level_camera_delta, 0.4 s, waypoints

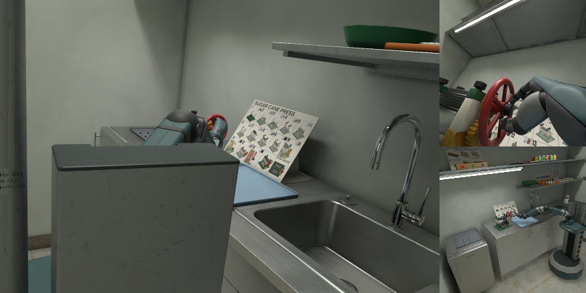R 28 314 1470, -1 33 94, 39 -87 31, 23, tips 16 21 124, 15 73 126, 7 44 70. Base. Camera 1371, 3 25 97, 99 -12 0

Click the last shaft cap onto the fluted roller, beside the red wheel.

R502489473500501500499t500500500i500500500m499499503 B500500500
